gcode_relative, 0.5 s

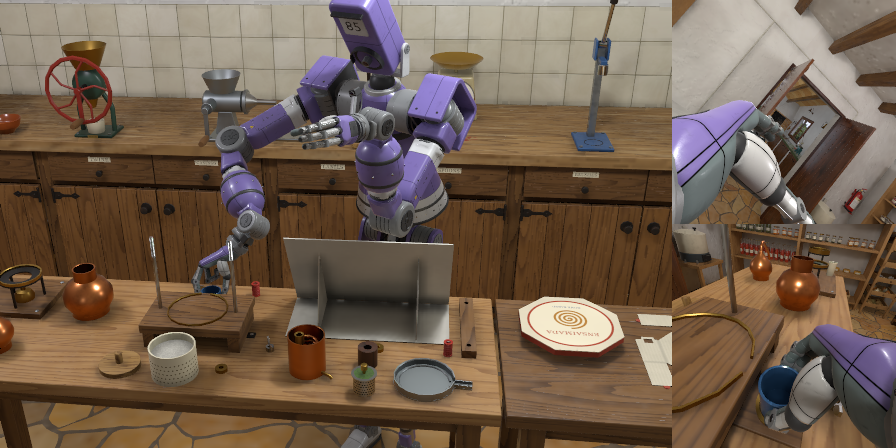R 540 -211 865, 39 21 -90, 49 -87 1, 45, tips 15 15 124, 23 75 126, 7 75 126, -10 43 55. L 568 150 1405, 77 -63 -9, -62 -72 -31, 96, tips 15 12 123, 21 -106 124, 4 -106 125, -13 -107 122. Base. Camera 1796 1180 1959, -72 -55 -43, -60 80 -2

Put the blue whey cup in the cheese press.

T1 G91 G1 X0.2 Y0.0 Z1.0 A0.0 B0.0 C0.0 S52.6
T1 M100 (thumb) -1.2 -12.2 1.0
T1 M100 (index) 1.0 7.7 1.1
T1 M100 (middle) 0.0 7.5 1.2
